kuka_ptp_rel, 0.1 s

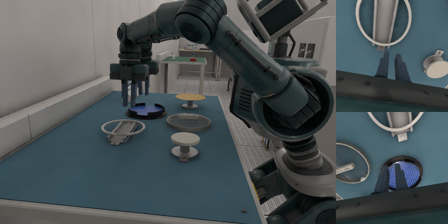R joints 129 13 -121 80 -51 85 144, 486 -75 124, 0 -9 -100, 100 -2 0, 14. L joints 131 17 -124 81 -52 84 138, 493 105 124, 1 9 -100, -100 2 0, 14. Torso joints 253. Base. Camera 284 841 326, 11 -95 -29, -99 -12 3

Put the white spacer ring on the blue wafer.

R: PTP_REL {A1 -0.10, A2 -0.10, A3 -0.02, A4 -0.19, A5 0.00, A6 0.04, A7 -0.08}
L: PTP_REL {A1 -0.10, A2 -0.02, A3 -0.02, A4 -0.14, A5 -0.01, A6 0.01, A7 -0.10}
SET_base({forward -0.8, left 10.4, turn_left 0.01})
